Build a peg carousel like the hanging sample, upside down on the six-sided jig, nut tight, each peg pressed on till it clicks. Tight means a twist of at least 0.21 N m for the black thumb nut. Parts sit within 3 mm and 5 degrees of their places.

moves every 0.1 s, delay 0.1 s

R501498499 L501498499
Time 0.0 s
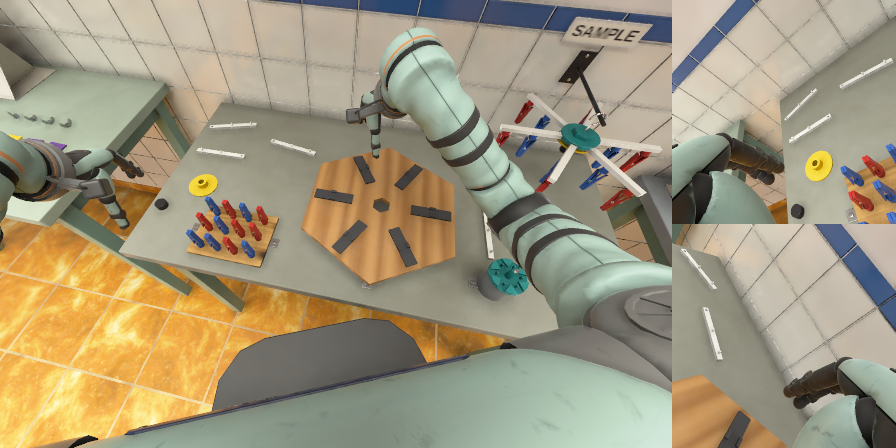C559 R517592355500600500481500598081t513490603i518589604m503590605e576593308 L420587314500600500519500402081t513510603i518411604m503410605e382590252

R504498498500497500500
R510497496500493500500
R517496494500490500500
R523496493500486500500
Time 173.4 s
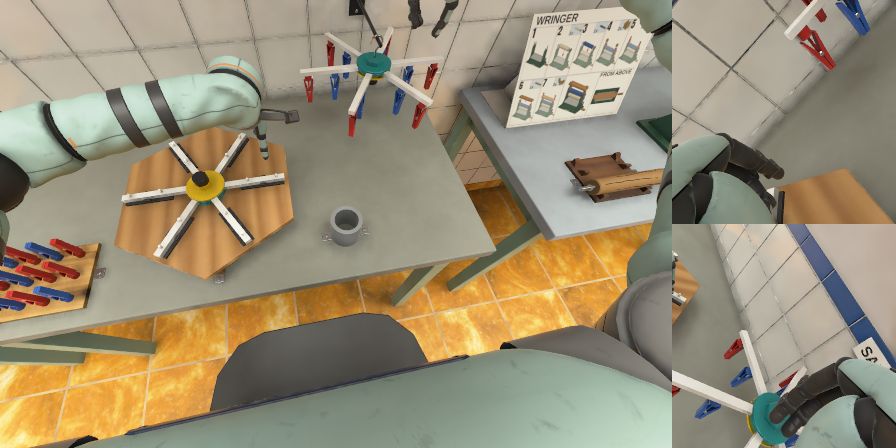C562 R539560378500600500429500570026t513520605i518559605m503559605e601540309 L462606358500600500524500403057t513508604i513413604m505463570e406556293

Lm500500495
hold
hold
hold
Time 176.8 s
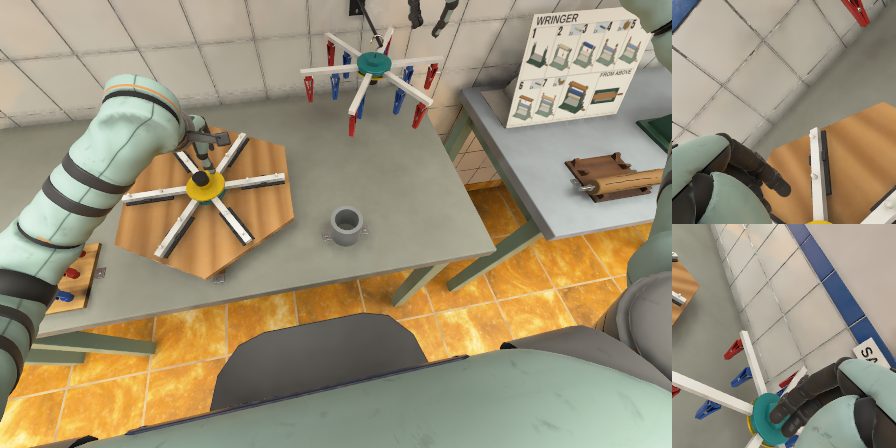C562 R539560378500600500429500570026t513520605i518559605m503559605e601540309 L436602338500600501523501403026t513489605i513437606m505463563e392588267

L457504466t500490500i500506500e470502455
L456505466t500501499i500504499e472498453
L456506466t500494498i501513497m500500498e475496450
L456506466499501500500t500497500i500501500m500500499e479494448
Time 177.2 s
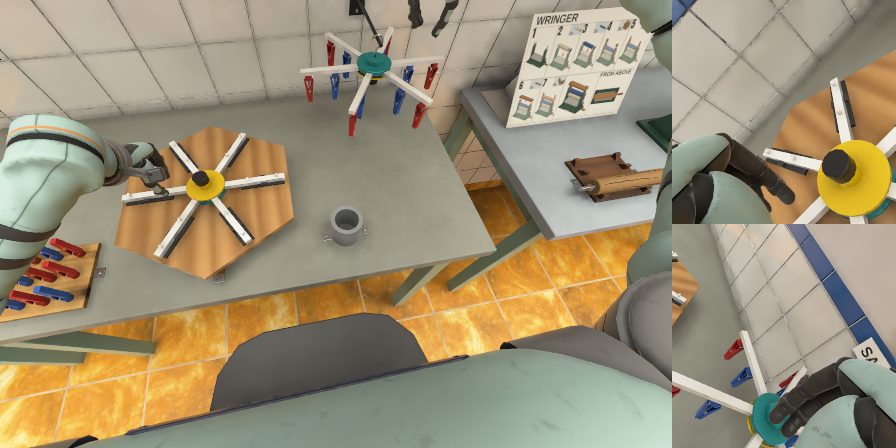C562 R539560378500600500429500570026t513520605i518559605m503559605e601540309 L416604324500600501522501402016t513482604i513444605m505463562e379588245

L457507466t500494500i500503500e484493446
L458508466t500487497i501510497m500500498e489493447
L458508467t499501500i499498500m500500501e494494448
L458509467499501501500t499503501i499494501e499495450
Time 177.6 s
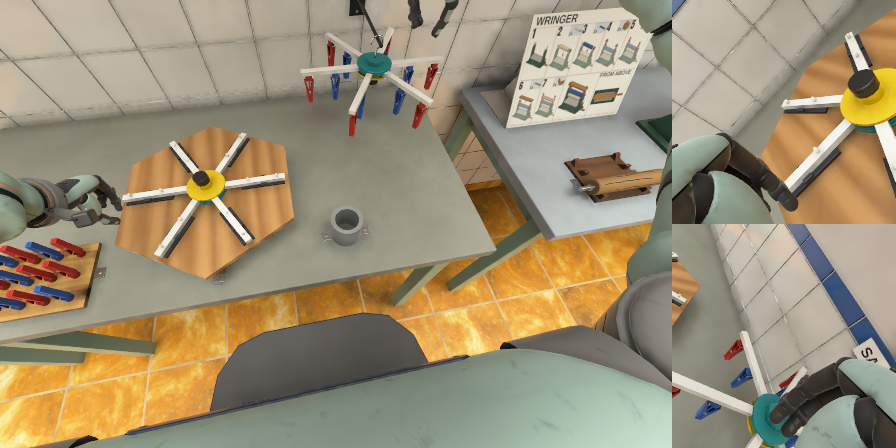C562 R539560378500600500429500570026t513520605i518559605m503559605e601540310 L397608309501600501521500402003t513473603i514451603m505464561e374585220

L458509467e504497453
L458511467t500502501e508499457
L459513468500500500500e511501462
L460513469e512503467
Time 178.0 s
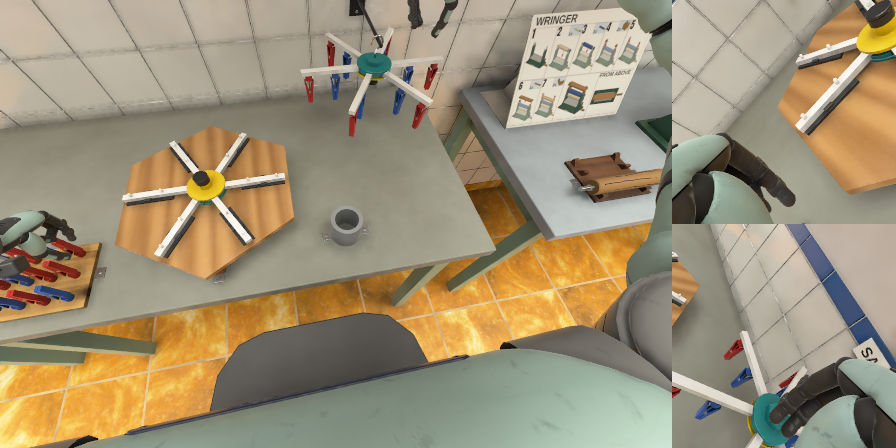C562 R539560379500600500429500570026t513520605i518559605m503559605e601540310 L378614295501600500519500402013t512478605i513443605m505463563e377585200

L463515471e512504474
L468516474499500501500e511505481
L478515482
L488512490
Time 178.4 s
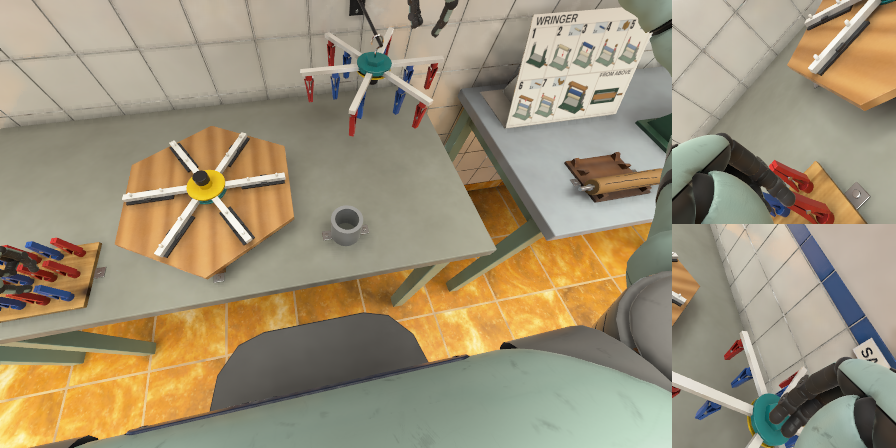C562 R539560379500600500429500570026t513520605i518559605m503559605e601540310 L364621284501600500519500402013t512478605i513443605m505463563e383587191

L495506496
L500501498
hold
hold
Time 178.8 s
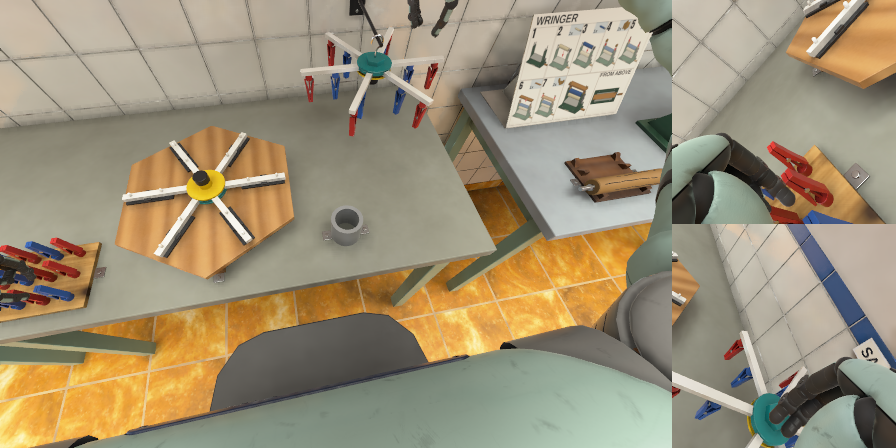C562 R539560378500600500429500570026t513520605i518559605m503559605e601540310 L363622283500600500519500402013t512478605i513443605m505463563e383587190

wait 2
L501499500
L502499500
L502498500
hold
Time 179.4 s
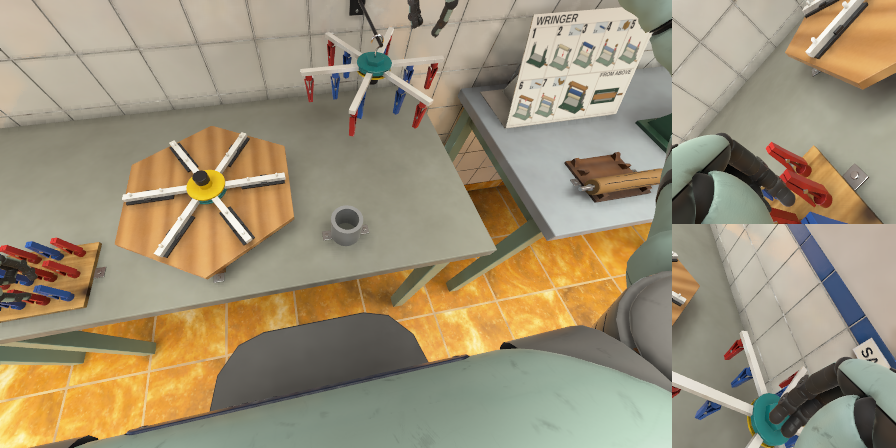C562 R539560378500600500429500570026t513520605i518559605m503559605e601540310 L363623284500600500519500402013t512478605i513443605m505463563e383587190

hold
L501507499501501500500
L501515499501502500500
L500515499
L501512500500501500500
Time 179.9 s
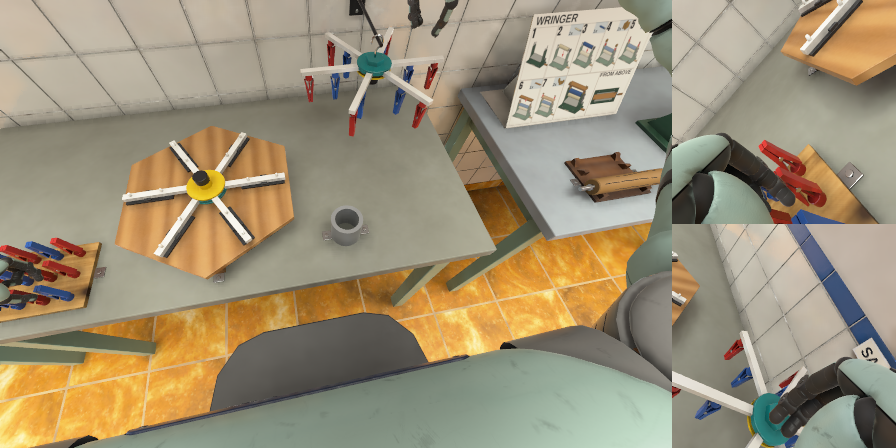C562 R539560378500600500429500570026t513520605i518559605m503559605e601540310 L363627284500600500517500402013t512478605i513443605m505463563e385590190

L501506500
hold
hold
Lt500496500i500502500
